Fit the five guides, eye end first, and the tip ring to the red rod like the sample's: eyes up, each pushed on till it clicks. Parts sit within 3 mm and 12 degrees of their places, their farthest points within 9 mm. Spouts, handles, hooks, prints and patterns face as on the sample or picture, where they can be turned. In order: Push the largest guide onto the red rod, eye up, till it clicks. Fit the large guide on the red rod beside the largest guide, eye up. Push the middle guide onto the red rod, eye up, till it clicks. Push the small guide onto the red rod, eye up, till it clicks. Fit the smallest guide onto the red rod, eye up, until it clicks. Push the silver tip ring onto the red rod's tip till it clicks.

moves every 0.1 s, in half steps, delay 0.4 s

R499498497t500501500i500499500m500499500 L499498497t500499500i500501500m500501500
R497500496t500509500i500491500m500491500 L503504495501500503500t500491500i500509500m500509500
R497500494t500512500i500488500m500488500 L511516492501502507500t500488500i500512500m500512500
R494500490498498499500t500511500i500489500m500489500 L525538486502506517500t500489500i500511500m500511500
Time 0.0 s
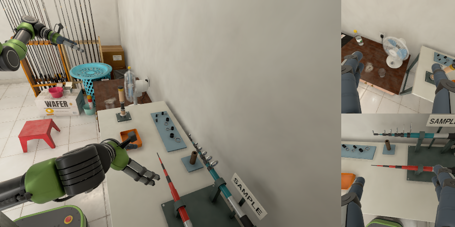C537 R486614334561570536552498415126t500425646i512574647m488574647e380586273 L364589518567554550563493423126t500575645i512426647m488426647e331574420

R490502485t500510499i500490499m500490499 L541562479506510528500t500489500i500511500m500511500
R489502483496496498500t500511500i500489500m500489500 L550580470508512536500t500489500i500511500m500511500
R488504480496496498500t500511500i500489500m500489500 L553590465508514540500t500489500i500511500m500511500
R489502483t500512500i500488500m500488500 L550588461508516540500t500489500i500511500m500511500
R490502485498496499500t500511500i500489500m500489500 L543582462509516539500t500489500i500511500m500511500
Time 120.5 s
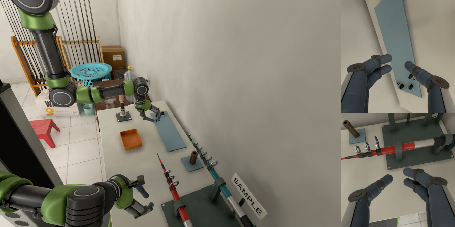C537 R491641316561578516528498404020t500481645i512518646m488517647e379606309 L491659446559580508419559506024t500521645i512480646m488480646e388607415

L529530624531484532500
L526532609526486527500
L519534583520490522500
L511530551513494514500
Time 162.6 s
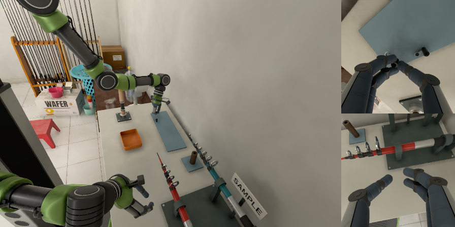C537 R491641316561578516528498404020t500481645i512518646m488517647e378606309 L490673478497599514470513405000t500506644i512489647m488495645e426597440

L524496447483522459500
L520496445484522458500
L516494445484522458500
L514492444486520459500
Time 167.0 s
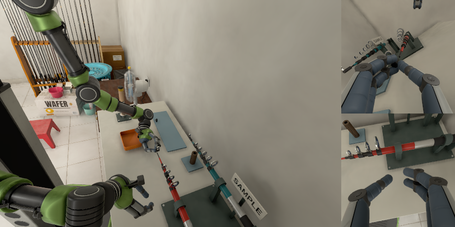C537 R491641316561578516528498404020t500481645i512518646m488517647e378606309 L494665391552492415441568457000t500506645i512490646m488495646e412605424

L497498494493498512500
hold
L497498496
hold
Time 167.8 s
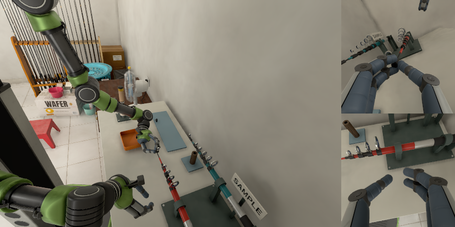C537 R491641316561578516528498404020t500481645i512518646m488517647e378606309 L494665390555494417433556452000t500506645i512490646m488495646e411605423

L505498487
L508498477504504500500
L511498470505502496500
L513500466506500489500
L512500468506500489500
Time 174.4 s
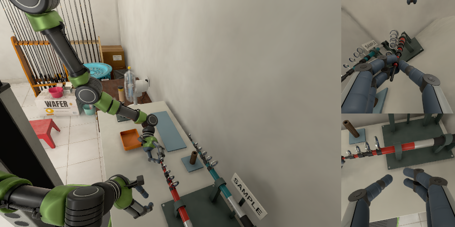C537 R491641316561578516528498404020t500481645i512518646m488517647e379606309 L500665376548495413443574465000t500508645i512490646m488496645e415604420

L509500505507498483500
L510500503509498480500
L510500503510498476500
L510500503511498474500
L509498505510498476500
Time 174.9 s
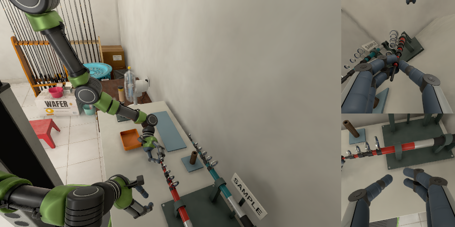C537 R491641316561578516528498404020t500481645i512518646m488517647e379606309 L500665376548495412445576466000t500508645i512489646m488495645e414604420

L509498505509498480500t500495498i500505498m500501499
Lt500498500i500502500m500501500
Lt500501500i500499500m500499500
Lt500502500i500498500m500497501
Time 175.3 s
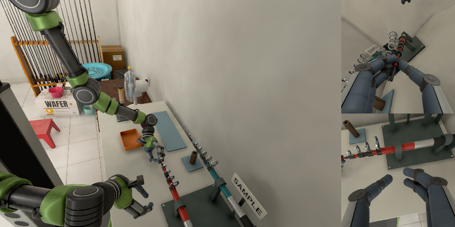C537 R491641316561578516528498404020t500481645i512518646m488517647e379606309 L500665376547493412456584470000t500508645i512489646m488495645e413605420

Lt500503499i500496499m500495500
Lt500503499i500496499m500494500
L498500499t500505500i500496500m500494501
Lt500504500m500494501
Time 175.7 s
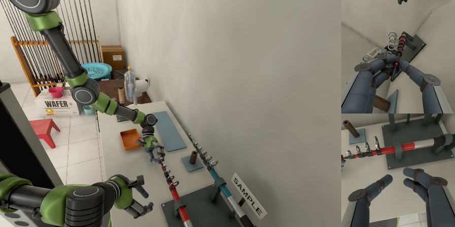C537 R491641316561578516528498404020t500481645i512518646m488517647e379606309 L501665376547493412462588472001t500510646i512488647m488496645e411605420

Lt500502500i500501500m500496501
Li500502500
L500498500
L502498501
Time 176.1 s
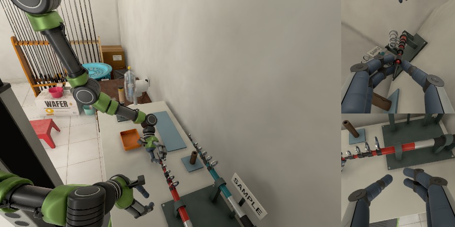C537 R491641316561578516528498404020t500481645i512518646m488517647e379606309 L502665376548493412462588472011t500514646i512484646m488489646e412605420

hold
Lm500499500
hold
hold
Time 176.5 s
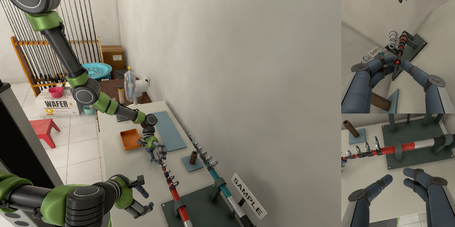C537 R491641316561578516528498404020t500481645i512518646m488517647e378606309 L502665376548492412462588472013t500516645i512485646m488486646e412605420

L497498501500496504500t500503500i500497500m500497500
L496498500498490508500
L494498499496482516500
L491496500494476524500
L491496500492474532500
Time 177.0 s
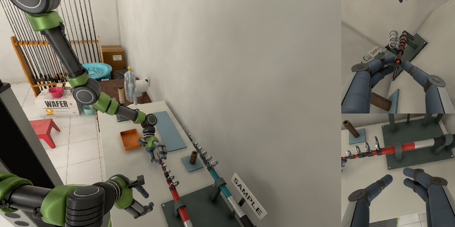C537 R491641316561578516528498404020t500481645i512518646m488517647e378606309 L502665376548493412462588472013t500516645i512485646m488486646e412605420

L494496499488476539500
L494498499486482543500
L496498498485486546500
L496498498485490546500
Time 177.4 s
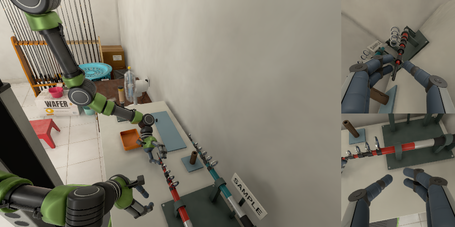C537 R491641316561578516528498404020t500481645i512518646m488517647e378606309 L502665377556496417457584466018t500518646i512482646m488483646e407606419

L496498498484490548500
L494498499484492548500
L496496500485492549500
L496496500486492547500
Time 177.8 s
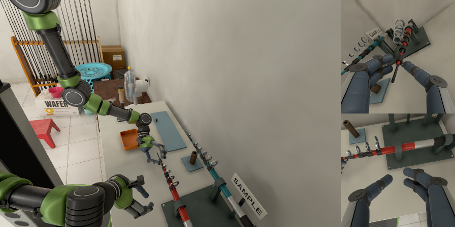C537 R491641316561578516528498404020t500481645i512518646m488517647e378606309 L501665377565505424443569456019t500518646i512482646m488483646e402607418

L498496499486492547500
L496496498486492547500
L496496498487494550500
L496496498487496550500
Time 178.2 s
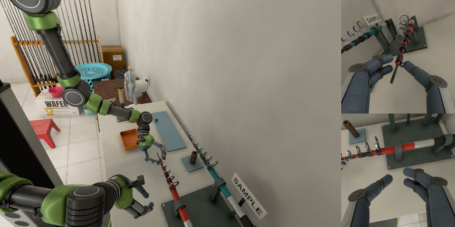C537 R491641316561578516528498404020t500481645i512518646m488517647e378606309 L501665376566516426429547448019t500518646i512482646m488483646e401607418

L498496499485496549500
L497496501484496548500
L497496501484496548500
L500496500482496547500
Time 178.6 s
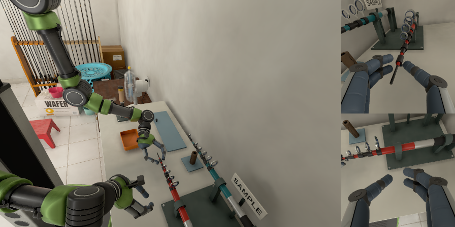C537 R491641316561578516528498404020t500481645i512518646m488517647e378606309 L500665376563528427422523442019t500518646i512482646m488483646e402606418

L498496499482496547500
L498498499480494546500
L498496499481492544500
L498496499480492546500
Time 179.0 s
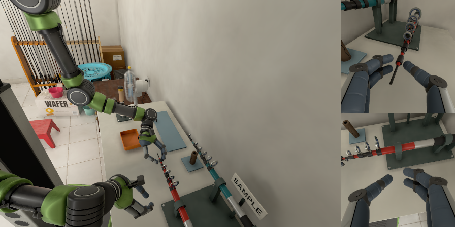C537 R491641316561578516528498404020t500481645i512518646m488517647e378606309 L500665376555538426421497439019t500518646i512482646m488483646e406606418

L498496499482492547500
L498496499482492547500
L497496501482492547500
L499496502483490545500
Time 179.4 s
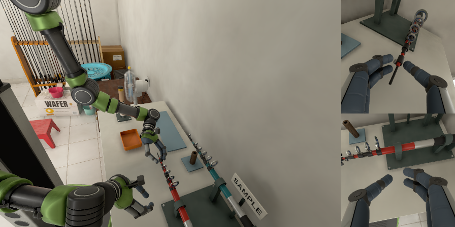C537 R491641316561578516528498404020t500481645i512518646m488517647e378606309 L500665376547544423427471438019t500518646i512482646m488483646e411605419

L500494500485492546500
L498496499484492548500
L500496500485492549500
L500496500485492549500
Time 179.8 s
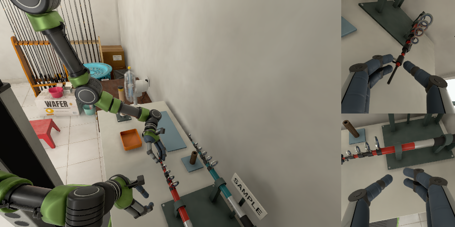C537 R491641316561578516528498404020t500481645i512518646m488517647e378606309 L500665376539547421441447439019t500518646i512482646m488483646e414604420

L500496500487494545500
L498496499489494537500
L500496500492496528500
hold
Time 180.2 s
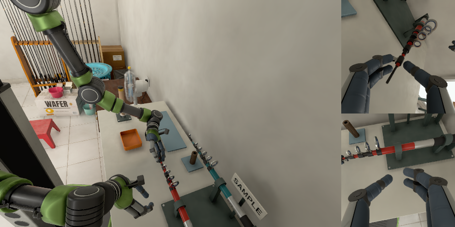C537 R491641316561578516528498404020t500481645i512518646m488517647e378606309 L500664376530550418460429442019t500518646i512482646m488483646e417603420

hold
hold
hold
L496500498
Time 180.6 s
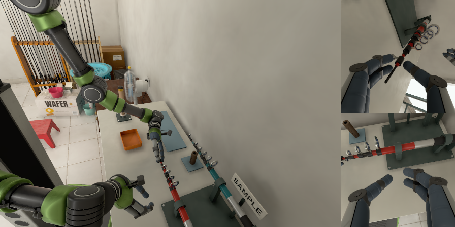C537 R491641316561578516528498404020t500481645i512518646m488517647e378606309 L500664376522550416477419446019t500518646i512482646m488483646e420602421

hold
L495502497498500499500
L495502497t500496500i500504500m500503500
L496502495t500495500i500505500m500504500
L496502495t500495500
Lt500495500i500505500m500504500
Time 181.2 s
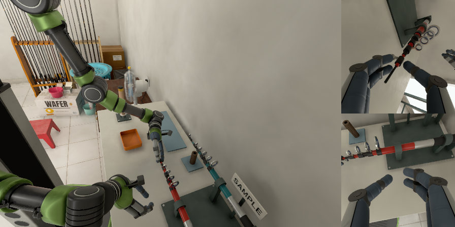C537 R491641316561578516528498404020t500481645i512518646m488517647e378606309 L500664376521550416479419446019t500518646i512482646m488483646e421602421

Lt500495500i500505500m500504500
Lt500495500i500505500m500504500
Lt500501500i500501500m500504500
Lt500501499m500504500
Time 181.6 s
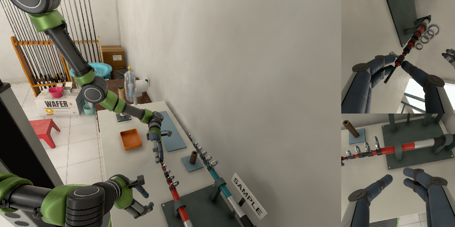C537 R491641316561578516528498404020t500481645i512518646m488517647e378606309 L499664375521549416479418447010t500514646i512487647m488486646e421602421

Li500500499m500504500
Lm500505500
Lt500496499i500504499m500501499
Lt500494498i500505498m500501498
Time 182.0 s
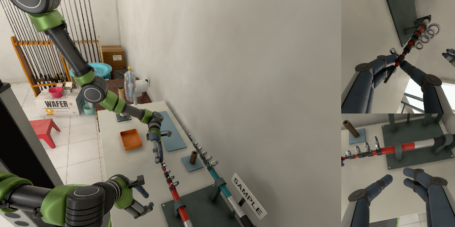C537 R491641316561578516528498404020t500481645i512518646m488517647e378606309 L499664375521549416479418447005t500512646i512489647m488491646e421602421

Lm500500499
hold
Li500505498
hold
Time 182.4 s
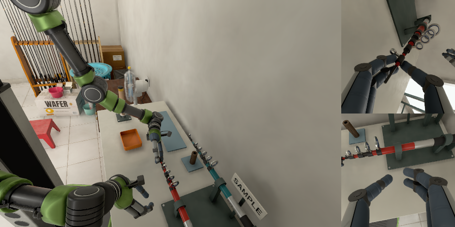C537 R491641316561578516528498404020t500481645i512518646m488517647e378606309 L499664375521550416479418447003t500512645i512489647m488495646e421602421

hold
L499498502500500496500t500495498
L499498502503502490500i500506498m500501499
L497498501507502479500
L497498501510504469500t500494498i500507498m500502499
L497500501513506459500t500493497i500508497m500502499
L497500501514506456500
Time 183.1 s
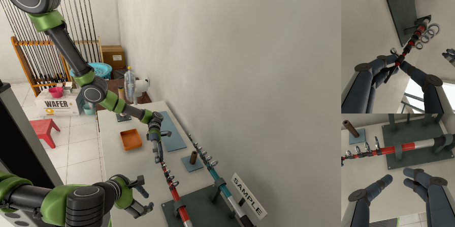C537 R491641316561578516528498404020t500481645i512518646m488517647e378606309 L499664375521549416478418447002t500511645i512489646m488495645e421602421

L497500501514506456500t500493497i500510496m500502499
L497500501514508456500t500492497m500502500
L497500501514508456500i500511496
L498500499514508456500
